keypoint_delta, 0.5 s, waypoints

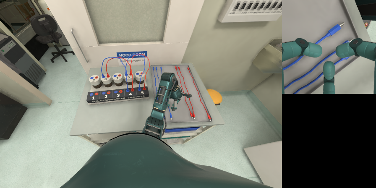R 209 641 347, 1 93 -37, -85 -19 -49, 24, tips 0 -20 137, 17 10 136, -17 10 136. Base. Head -8 54. Camera 1570, 0 81 58, 100 0 0

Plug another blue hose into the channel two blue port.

R504555475507500502499499497t500500500i500500500m500500500 B500500500
